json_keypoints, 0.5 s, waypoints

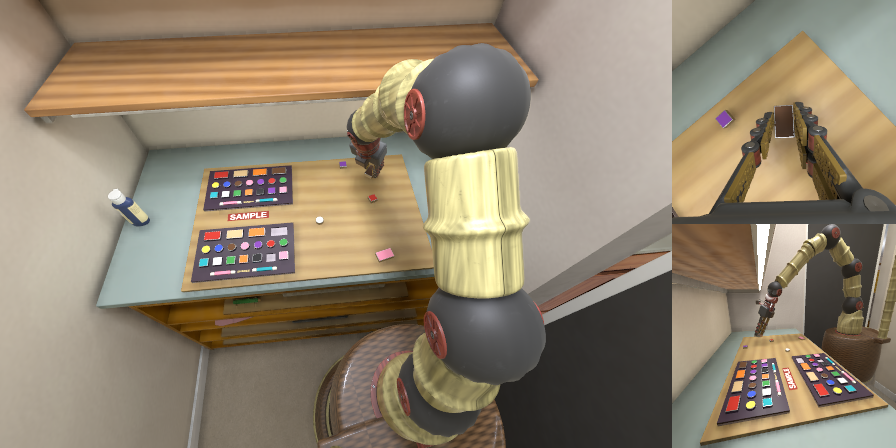R 660 -126 79, 33 -28 -90, -74 -67 -7, 28. Camera 45 171 780, 52 -15 -84, -28 -96 0
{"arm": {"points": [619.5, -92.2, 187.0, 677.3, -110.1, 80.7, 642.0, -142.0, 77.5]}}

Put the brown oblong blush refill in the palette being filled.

{"arm": {"points": [595.8, 35.5, 190.1, 634.6, 6.7, 78.5, 597.8, -9.1, 77.0]}}
